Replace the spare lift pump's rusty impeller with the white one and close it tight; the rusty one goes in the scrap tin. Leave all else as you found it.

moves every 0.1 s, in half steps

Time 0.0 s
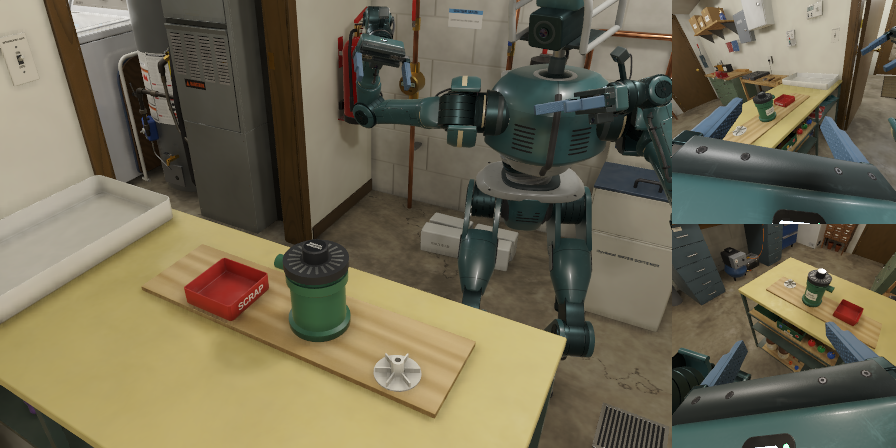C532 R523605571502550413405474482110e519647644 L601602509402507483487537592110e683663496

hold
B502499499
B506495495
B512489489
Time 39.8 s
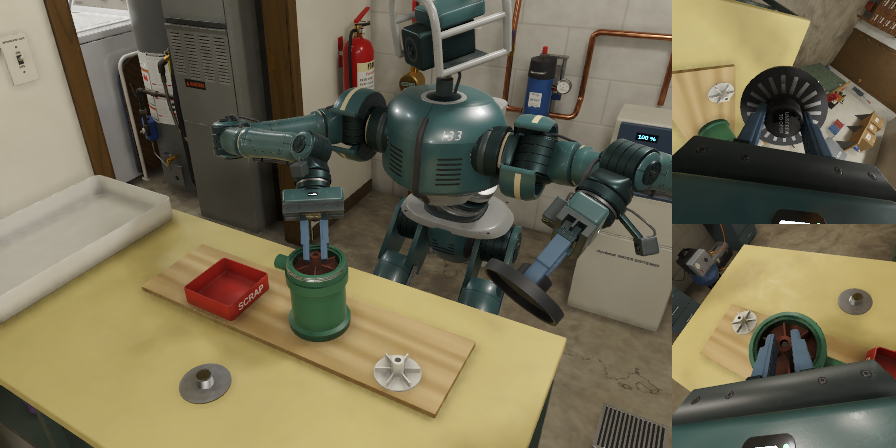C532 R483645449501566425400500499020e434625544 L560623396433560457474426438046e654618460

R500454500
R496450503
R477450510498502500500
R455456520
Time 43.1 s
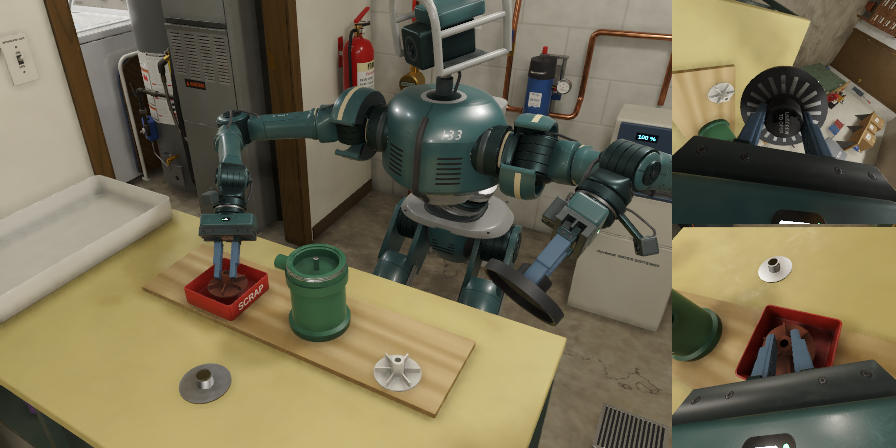C532 R435672471496565424400500505020e428637586 L560623396433560457474426438046e654618460

R500530502
R500516502
R500510500
R500504500
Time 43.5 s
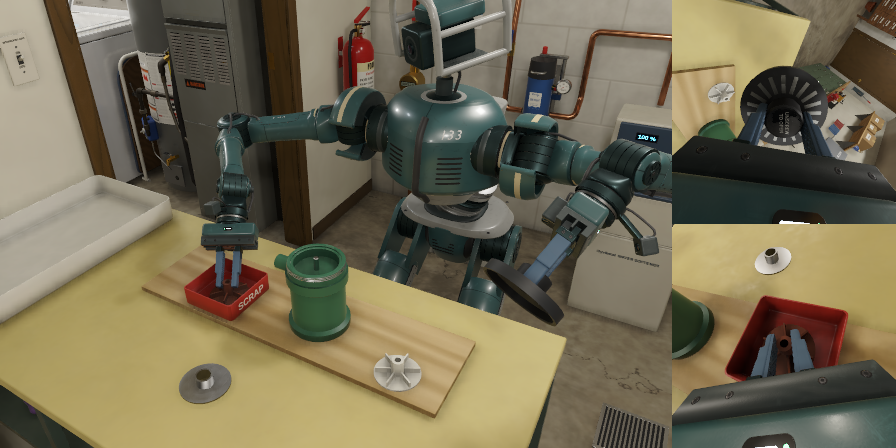C532 R435676471496565424400500505020e428638586 L560623396433560457474426438046e654618460

hold
hold
R500500500
R500500500500500500528
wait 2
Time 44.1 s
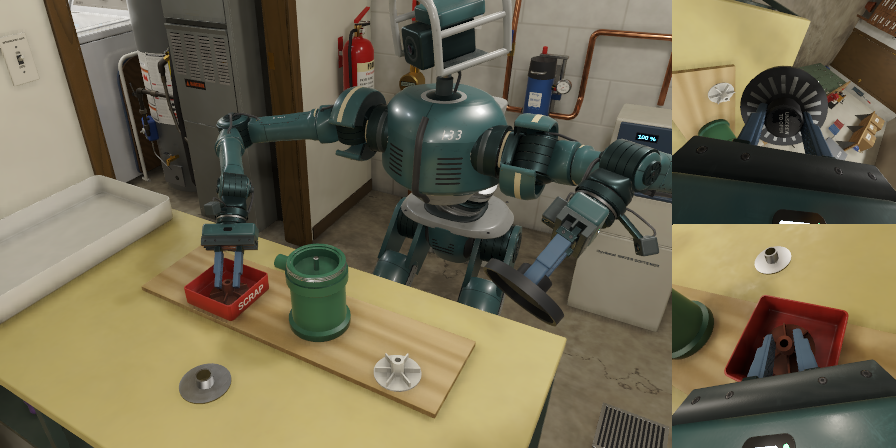C532 R436676471496565425400500505031e428638586 L560623396433560457474426438046e654618460

hold
hold
hold
R500496500
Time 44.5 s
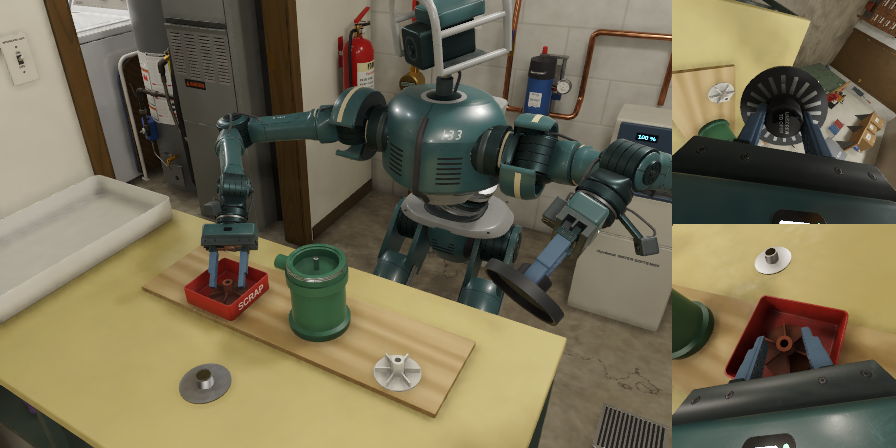C532 R436676471496565424400500505048e428638586 L560623396433560457474426438046e654618460

R500476500
R502454500500500500524
R507434495
R518424489
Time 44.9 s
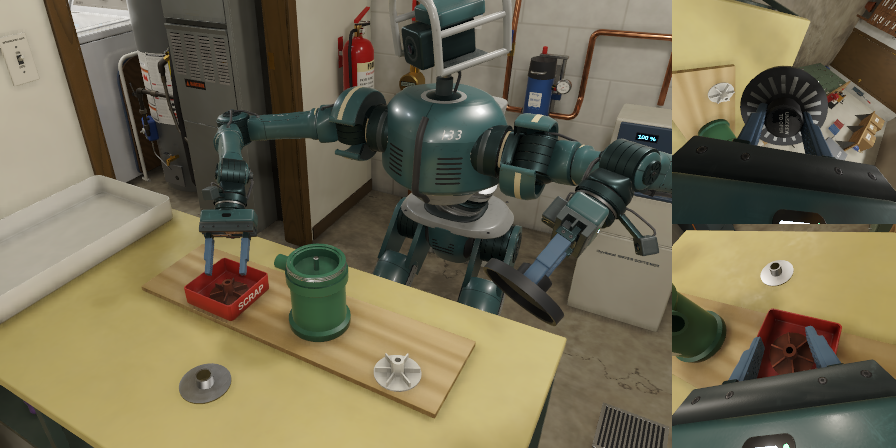C532 R437665470496565424400500505063e428636586 L560623396433560457474426438046e654618460

R535416478e494474466
R548414472
R557412466
R557418466
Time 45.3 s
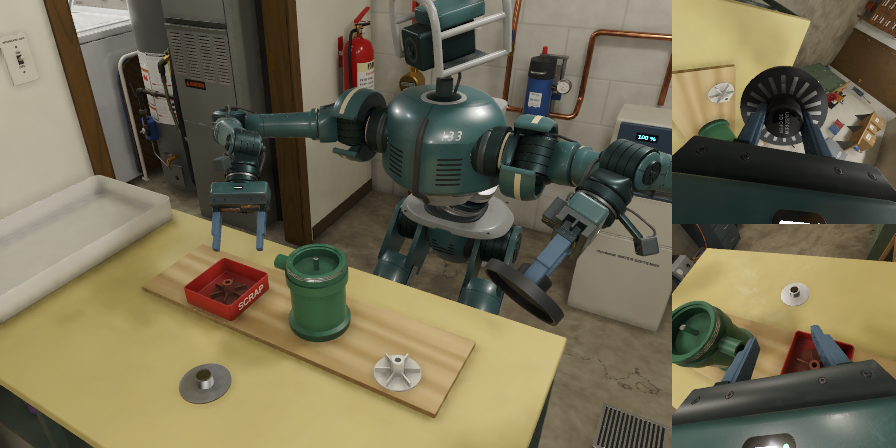C532 R447647464497565424400500505072e427631576 L560623396433560457474426438046e654618459

R561430466
R569440462
R577454461
R583466460e520468424
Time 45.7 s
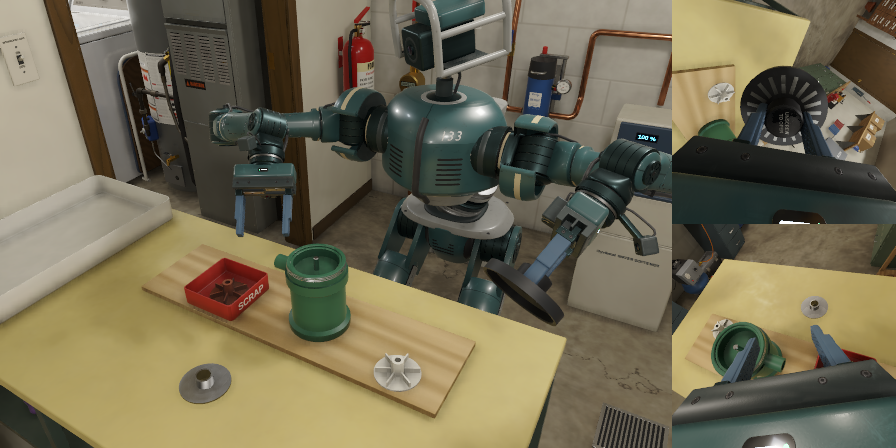C532 R462635456496565424400500505072e428625561 L560623396433560457474426438046e654618459

R589482459e526468423
R592494458e531478420 L500500500
R596504458
R600506455
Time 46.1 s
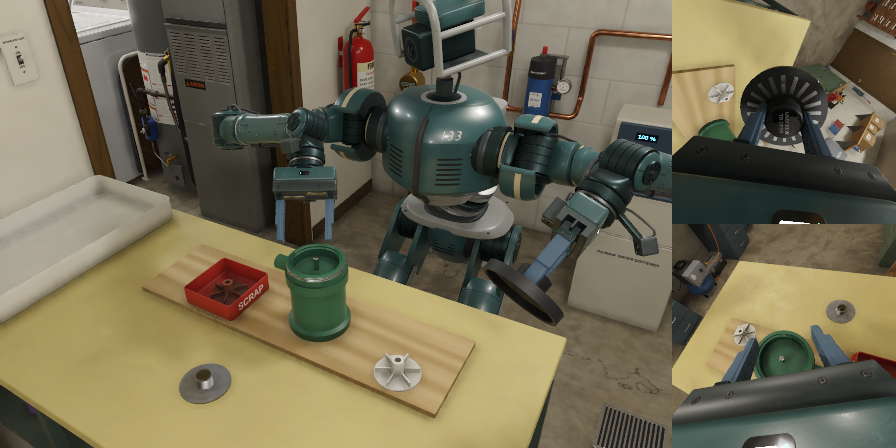C532 R482634446496565424400500505072e435620543 L560623396433560457474426438046e654618459

R602508455
R598508457
R596510458500498500500
R592516458e566490430
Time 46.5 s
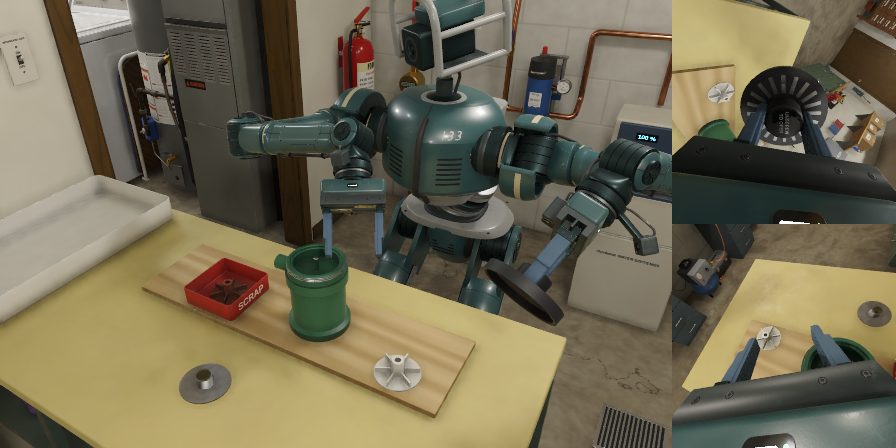C532 R502636436496565425400500505072e447618526 L560623396433560457474426438046e654618459

R582524458e561496441
R570530460e555508450
R558542460e550516457
R548550460
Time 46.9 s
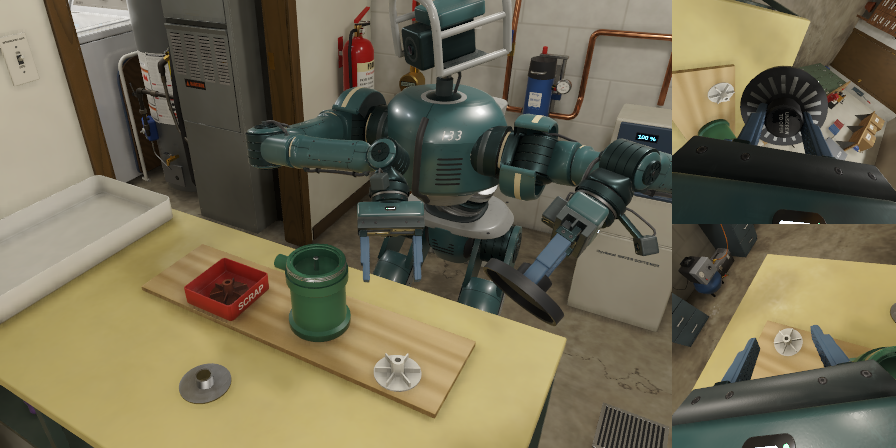C532 R516644427496566425400500505072e459619514 L560623396433560457474426438046e654618459

R534562462
R522570464
R511576466
R503576469
